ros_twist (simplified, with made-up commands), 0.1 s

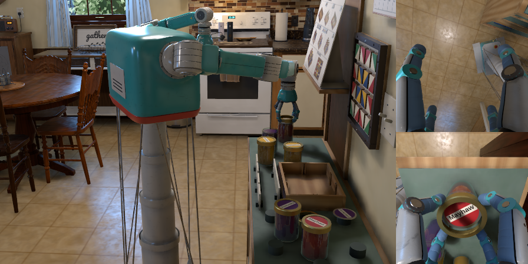R 571 -83 122, 0 1 -100, 26 -97 -1, 67, tips 0 -40 123, 40 0 123, 0 40 123, -40 0 123. L 390 341 319, 0 0 -100, 53 -85 0, 126, tips 0 73 123, 73 0 123, 0 -73 123, -73 0 123. Base. Camera -527 -1585 687, 39 86 -32, 91 -42 -2

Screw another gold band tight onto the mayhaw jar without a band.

right_twist: {linear: {x: 0.000, y: 0.001, z: -0.020}, angular: {x: 0.00, y: 0.00, z: 0.00}}
right_gripper: {position: 0.052}
right_thumb: {thumb_x: 0.000, thumb_y: 0.000, thumb_z: 0.000}
right_index: {index_x: 0.000, index_y: 0.000, index_z: 0.000}
right_middle: {middle_x: 0.000, middle_y: 0.000, middle_z: 0.000}
right_ring: {ring_x: 0.000, ring_y: 0.000, ring_z: 0.000}
left_twist: {linear: {x: 0.000, y: 0.000, z: 0.000}, angular: {x: 0.00, y: 0.00, z: 0.00}}
left_gripper: {position: 0.126}
left_thumb: {thumb_x: 0.000, thumb_y: 0.000, thumb_z: 0.000}
left_index: {index_x: 0.000, index_y: 0.000, index_z: 0.000}
left_middle: {middle_x: 0.000, middle_y: 0.000, middle_z: 0.000}
left_ring: {ring_x: 0.000, ring_y: 0.000, ring_z: 0.000}
cmd_vel: {linear: {x: 0.000, y: 0.000}, angular: {z: 0.00}}
